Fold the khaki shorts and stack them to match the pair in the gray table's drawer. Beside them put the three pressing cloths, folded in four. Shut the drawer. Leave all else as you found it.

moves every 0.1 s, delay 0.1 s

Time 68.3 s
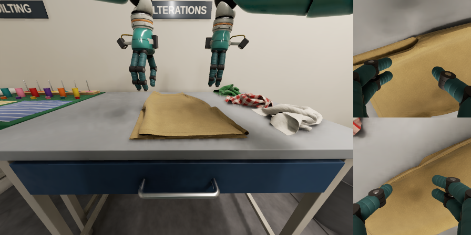C523 R533513363497600500483500401059t500461645i512537646m488538647e579471306 L475513354500600500517500599060t500539646i512462646m488462647e419461304 E500523

R490500499500486497500 L484501521501485500500
R494500500500491498500 L490501513501491501500
hold
L500500501500499500500
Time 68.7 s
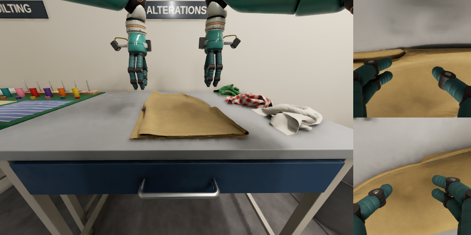C523 R530513362501600500501500400059t500461645i512537646m488538647e576471307 L470514361500600500500500600060t500539646i512462646m488462647e420461305 E500523

hold
hold
R499510501e500503500 L503509501
R497521502e500507499 L506519503
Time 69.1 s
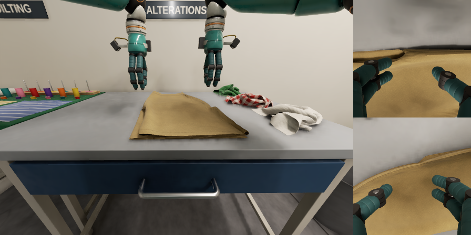C523 R530513363500600500501500400059t500461645i512537646m488538647e576471307 L470514361500600500499500600060t500539646i512462646m488462647e421462305 E500523

R497526502 L507523504
R497524502 L506522504
R497523501 L505521503
R498521501 L505520502
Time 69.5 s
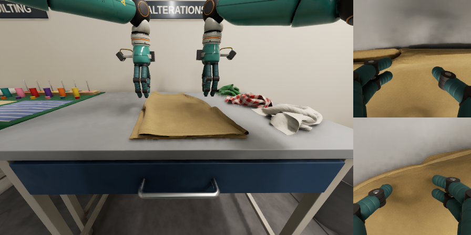C523 R528524363500600500501500400059t500461645i512537646m488538647e575476307 L473524362500600500499500600060t500539646i512462646m488462647e424467306 E500523

R499518501 L503517502
R499515501 L502514501
R499512501 L501512501
R500511500 L500511500
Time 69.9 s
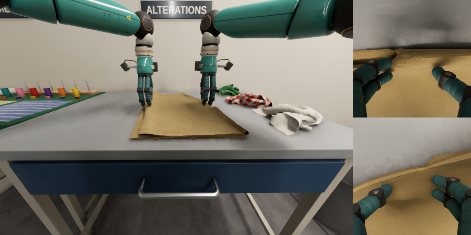C523 R528531364500600500501500400059t500461645i512537646m488538647e575479306 L474531363500600500499500600060t500539646i512462646m488462647e426470306 E500523

R500511500 L500511500
R500510500 L500510500
R500506500 L500506500
hold
